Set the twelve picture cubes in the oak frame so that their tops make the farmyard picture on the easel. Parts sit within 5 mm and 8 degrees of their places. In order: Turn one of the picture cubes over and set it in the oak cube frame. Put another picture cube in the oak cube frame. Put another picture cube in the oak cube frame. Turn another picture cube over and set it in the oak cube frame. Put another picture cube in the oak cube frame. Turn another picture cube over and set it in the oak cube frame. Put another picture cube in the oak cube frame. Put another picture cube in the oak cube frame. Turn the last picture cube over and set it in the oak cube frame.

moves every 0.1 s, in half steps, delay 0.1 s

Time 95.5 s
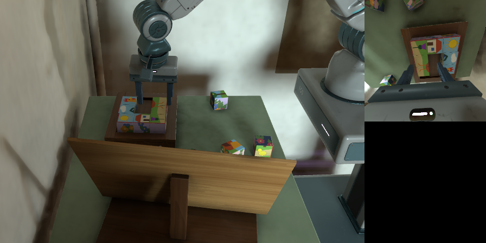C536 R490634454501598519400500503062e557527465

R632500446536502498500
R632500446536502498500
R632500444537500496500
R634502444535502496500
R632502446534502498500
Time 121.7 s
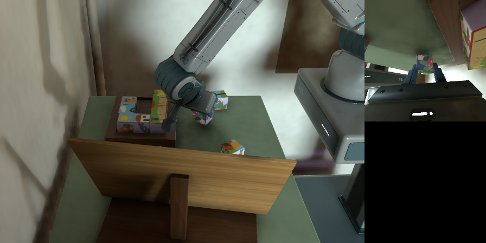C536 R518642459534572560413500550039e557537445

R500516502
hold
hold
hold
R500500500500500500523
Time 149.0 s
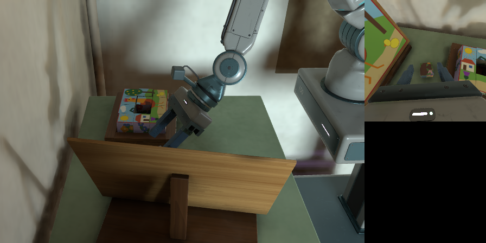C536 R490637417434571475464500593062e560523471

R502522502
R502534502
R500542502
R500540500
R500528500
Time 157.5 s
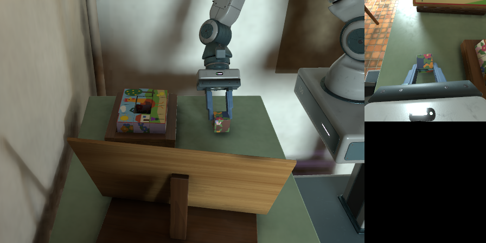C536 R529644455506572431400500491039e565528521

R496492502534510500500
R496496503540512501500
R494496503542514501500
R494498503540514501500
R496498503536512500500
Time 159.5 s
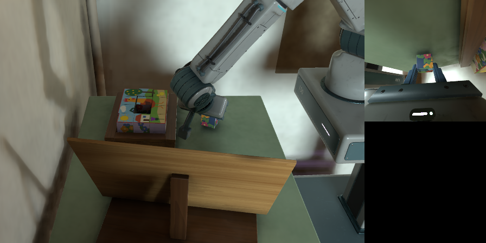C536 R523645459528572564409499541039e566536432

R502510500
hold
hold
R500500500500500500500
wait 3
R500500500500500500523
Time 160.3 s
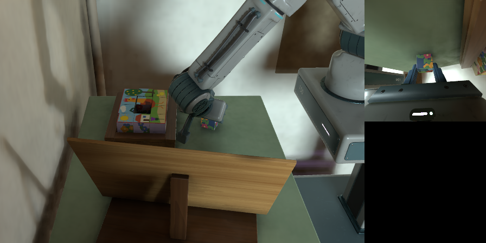C536 R524646459529570565409500541039e565539431

hold
hold
hold
R500500500498500500500
R500502500494500503500
R500502500487500506500
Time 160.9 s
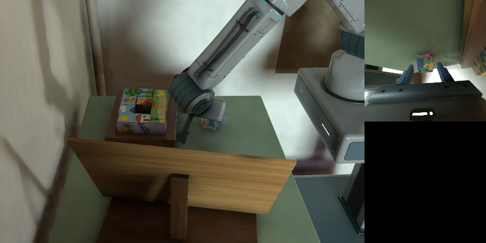C536 R524646459529570565409500541062e565538431

R502498502472500513500
R502494502455500519500
R500492502440500527500
R500492500434500530500
R500492502440498527500
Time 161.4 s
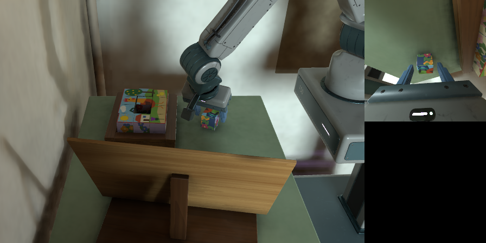C536 R524646459517591538409500541062e570524445

R500492502451498522500
R500494500468500514500
R500496502485500508500
R498500500494500503500
hold
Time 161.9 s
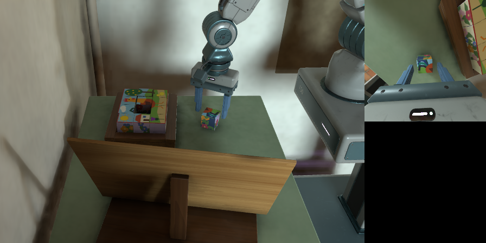C536 R524644460500600501409499541062e575513466

hold
hold
R502500500500500498460
R500500500500500498460
R500500500500500500460
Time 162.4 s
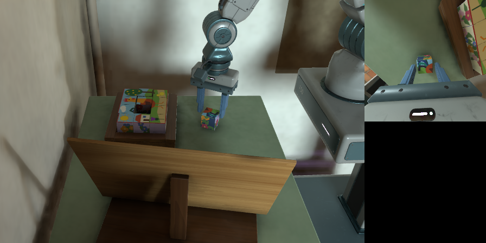C536 R524644459500600500409500541039e575513467

R500500500500500500490
R500498500500500500490
R500492500500500500490
R500480500500502500500
R492454499500506500500
R480432498500514498500
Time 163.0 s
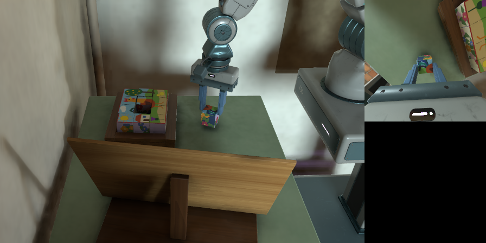C536 R523641459500600500409500542039e576512467

R456428497501532492500
R428438497501552488500
R404462494502570484500
R390482493498580482500
R384496492496584483500e404574476
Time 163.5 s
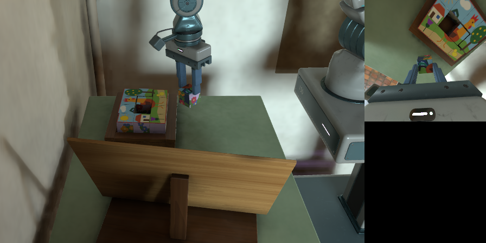C536 R505625458510599499437507578039e574514465

R388502492494582485500e409578485
R404502492491572489500e424572499
R422502496491556493500
R452500498495536495500
R478500499498518498500
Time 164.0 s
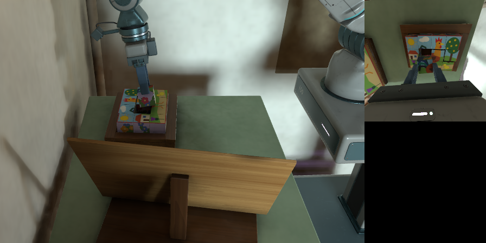C536 R479625456517597484498516599039e552533463

R492500499
R498500500498502502500
hold
R500498500500500500500
R500500500
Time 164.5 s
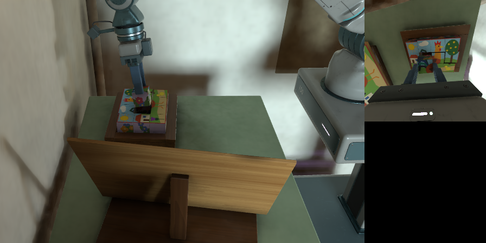C536 R478625456517597482504518598039e550535464

R500502500
R500504500
R500508500498502498500
R500512500
R498512500
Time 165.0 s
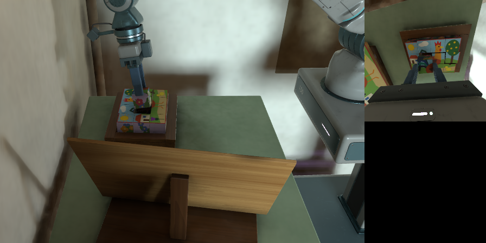C536 R478627456518597482505518598039e549536464

R500510500
R500508502
R498504504
R496502503502500502500
R496502503505500505500
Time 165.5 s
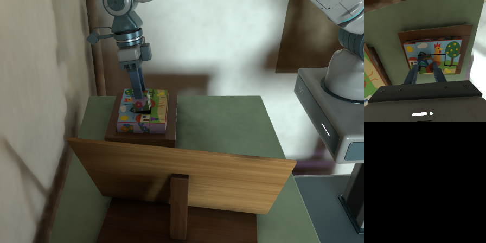C536 R477629456518597482505518598039e548537464

R500502500509500509500
R502504498512500514500
R504504497512500514500
R504506497513500512500
R502508496511500509500
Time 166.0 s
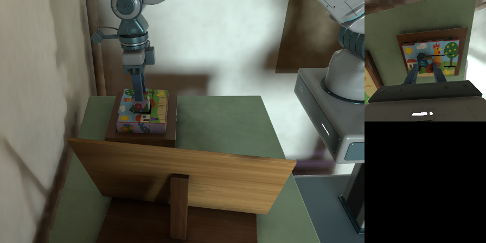C536 R478630456508599491503509600039e552534460

R502506496509500509500
R502508498507500507500
R502510498505500505500
R500512498504500502500
R500510500502500502500
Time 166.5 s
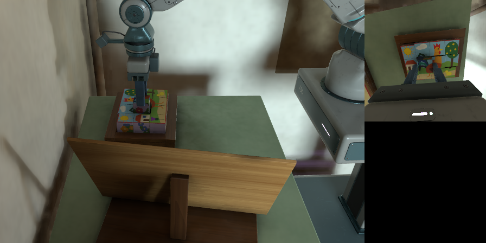C536 R478632455502600498503502600039e555532455

R500512500502500502500
R500512500
R500512500
R498510500
R498510500
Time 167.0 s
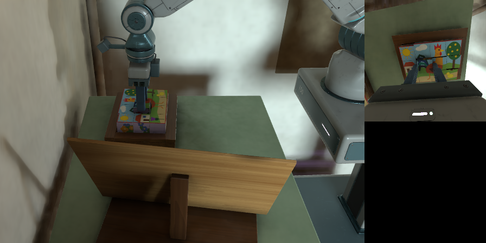C536 R479636455501600499503501600039e555533454

R498510500
R500508500
R500506500
hold
hold
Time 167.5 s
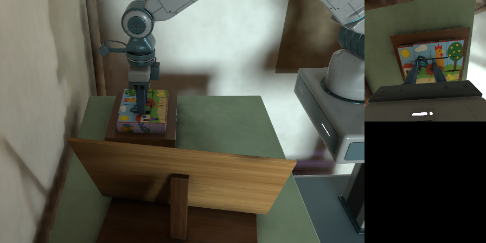C536 R479638455501600499503501600039e554534454

R500500500500500500523
hold
hold
R500500500
hold
R500496500
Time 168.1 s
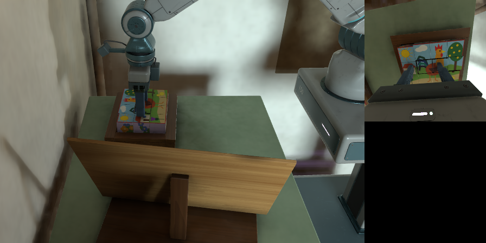C536 R478638455501600499503501600062e554534454

R500490500
R504472500
R508448501
R522422505
R537406509
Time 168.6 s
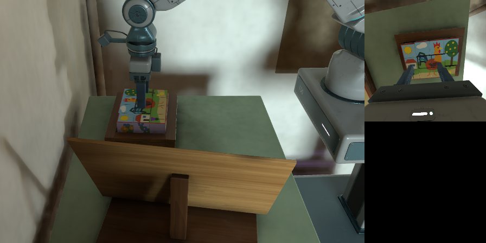C536 R480630455501600499503501600062e557531455

R537406509502500500500
R522420503e542466503
R508444501e522482499
R502468500
R500486502
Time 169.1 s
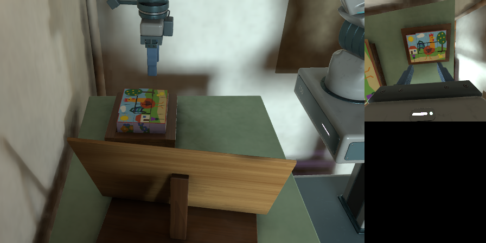C536 R486609456500600500503500600062e569520457

hold
hold
hold
hold
hold
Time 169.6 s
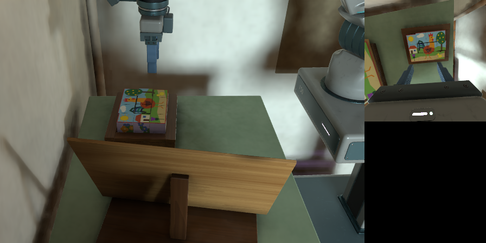C536 R486608457500600500503500600062e569519457

hold
hold
hold
hold
hold
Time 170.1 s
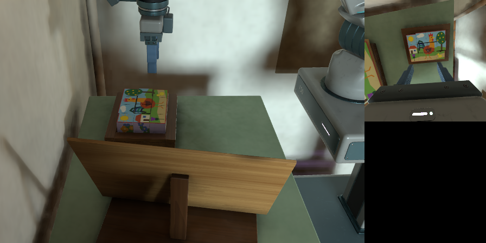C536 R486608457500600500503500600062e569519457

done
